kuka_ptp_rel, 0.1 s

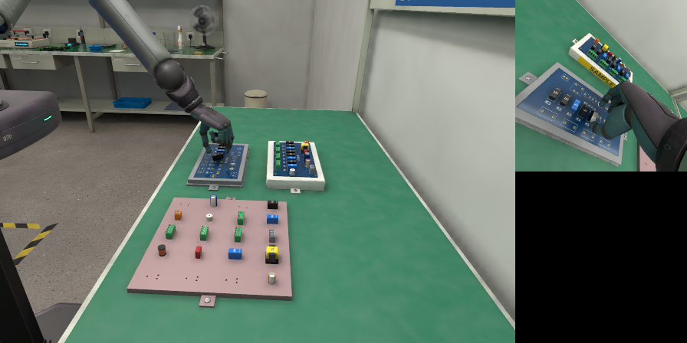R joints -70 56 -35 105 121 -2 -68, 491 294 47, 1 -2 -100, 100 1 1, 22, tips 15 21 125, 15 72 125, 6 44 73, -10 40 66, -22 39 59. Torso joints 731. Base. Camera 646 -589 422, -4 89 -45, 100 6 2

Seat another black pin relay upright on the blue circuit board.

PTP_REL {A1 1.07, A2 -0.48, A3 1.20, A4 -0.08, A5 -0.17, A6 -0.37, A7 -0.40}
GRIP(22.1)
SET_middle({middle_x 0.1, middle_y -1.1, middle_z 0.5})
